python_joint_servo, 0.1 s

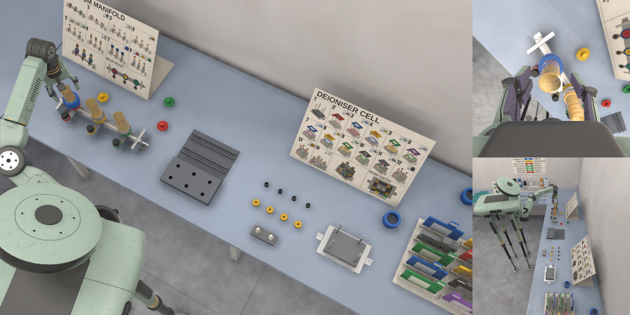R joints -74 105 80 73 78 103 136, 705 345 165, 0 0 -100, 68 -74 0, 71. Torso joints 602. Base. Camera -63 -516 1771, 38 12 -92, 25 -97 -2
arm.servo_j([-1.289, 1.837, 1.404, 1.278, 1.363, 1.803, 2.365])
arm.gripper.move(0.071)
torso.move(0.602)
base.move(0.000, 0.000, 0.000)

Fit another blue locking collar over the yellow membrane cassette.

arm.servo_j([-1.271, 1.919, 1.403, 1.269, 1.281, 1.827, 2.174])
